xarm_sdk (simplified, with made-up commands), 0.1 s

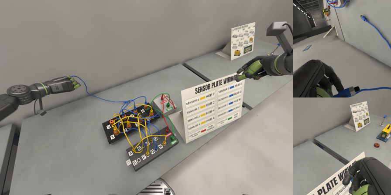R 466 -357 340, 29 36 -89, 77 -64 -1, 13, tips 18 27 106, 18 67 108, 6 43 75, -10 40 66, -21 39 59. L 590 416 196, 91 8 -41, -9 100 -1, 2, tips 17 -34 106, 18 -57 108, 7 -45 62, -10 -43 56, -22 -42 51. Base. Head 0 48. Camera 101 1 618, 67 0 -74, 0 -100 0
right.set_servo_cartesian([465.6, -356.7, 340.2, -179.5, -27.7, 50.2])
right.set_gripper_position(116)
right.move_thumb(17.8, 27.1, 106.2)
right.move_index(17.5, 67.3, 107.7)
right.move_middle(5.6, 43.3, 74.5)
right.move_ring(-9.6, 39.7, 65.7)
right.move_little(-20.9, 39.1, 59.5)
left.set_servo_cartesian([590.3, 415.8, 195.6, -179.3, 65.6, -174.2])
left.set_gripper_position(20)
left.move_thumb(17.3, -34.0, 106.2)
left.move_index(18.4, -57.4, 107.8)
left.move_middle(6.6, -45.0, 62.4)
left.move_ring(-10.3, -43.3, 55.9)
left.move_little(-21.8, -42.0, 51.1)
base.move(0.0, 0.0, 0.0)
head.move(0.0, 48.1)

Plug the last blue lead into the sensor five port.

right.set_servo_cartesian([465.7, -356.6, 340.2, -179.6, -27.7, 50.2])
right.set_gripper_position(118)
right.move_thumb(17.8, 26.9, 106.2)
right.move_index(17.5, 67.3, 107.6)
right.move_middle(5.6, 43.4, 74.6)
right.move_ring(-9.7, 39.7, 65.8)
right.move_little(-21.5, 39.5, 58.7)
left.set_servo_cartesian([590.3, 415.9, 195.6, -179.3, 65.7, -174.2])
left.set_gripper_position(0)
left.move_thumb(18.2, -40.6, 103.0)
left.move_index(19.4, -50.2, 104.4)
left.move_ring(-10.6, -42.8, 56.2)
left.move_little(-21.2, -41.5, 51.6)
head.move(-0.1, 48.0)
